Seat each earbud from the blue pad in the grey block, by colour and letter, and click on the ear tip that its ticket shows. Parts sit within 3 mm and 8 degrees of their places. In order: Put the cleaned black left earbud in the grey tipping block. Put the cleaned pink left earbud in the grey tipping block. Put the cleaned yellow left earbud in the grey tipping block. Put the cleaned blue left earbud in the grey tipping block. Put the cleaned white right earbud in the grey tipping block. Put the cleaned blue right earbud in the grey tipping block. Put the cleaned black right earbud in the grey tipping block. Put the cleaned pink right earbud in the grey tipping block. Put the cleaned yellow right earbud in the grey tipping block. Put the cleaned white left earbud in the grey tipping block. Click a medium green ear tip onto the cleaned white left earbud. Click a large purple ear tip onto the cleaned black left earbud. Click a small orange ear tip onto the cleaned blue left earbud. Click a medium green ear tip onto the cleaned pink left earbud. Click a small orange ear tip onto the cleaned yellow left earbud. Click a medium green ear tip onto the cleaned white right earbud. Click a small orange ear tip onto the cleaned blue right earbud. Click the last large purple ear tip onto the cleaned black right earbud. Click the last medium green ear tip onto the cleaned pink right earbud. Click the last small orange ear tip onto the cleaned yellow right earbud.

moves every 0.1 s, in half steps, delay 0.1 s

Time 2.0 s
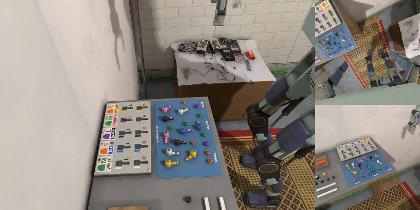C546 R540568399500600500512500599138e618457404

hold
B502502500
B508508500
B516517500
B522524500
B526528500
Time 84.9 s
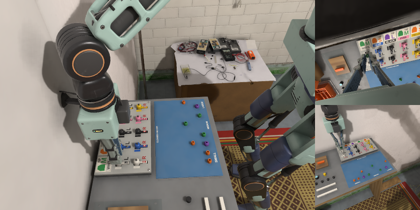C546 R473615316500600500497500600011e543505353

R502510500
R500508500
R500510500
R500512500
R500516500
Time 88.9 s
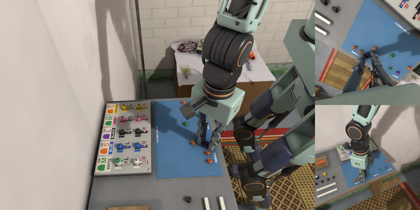C546 R531624331500600500424500565020e561477362

R500500500500500500489
hold
hold
hold
hold
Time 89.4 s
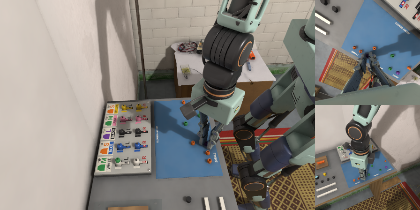C546 R531624332500600500424500565011e561477362

hold
R490482501500502500500
R476464504500506500500
R447464508500516500500
R417476512500524500500
R393486516500530500500
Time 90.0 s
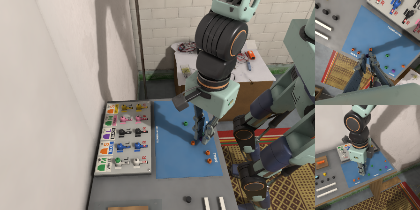C546 R525618332500600500428500569011e562475365

R383488518500532500500
R379488518500534500500
R377490518500534502500
R379492518500534502500
R383492518500532502500
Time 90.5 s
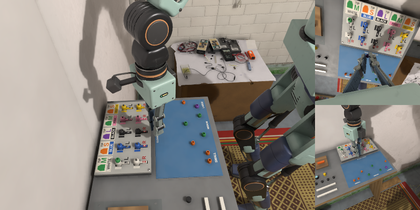C546 R493615337501600500452500588011e551486367

R407494514500524502500
R435496510500518502500
R468502505
R490506500
R500506498
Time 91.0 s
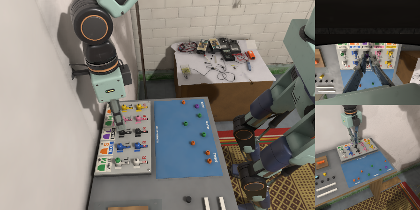C546 R472614340501600501471500596012e541498367

hold
R500502500500500502500
hold
R500500500
hold
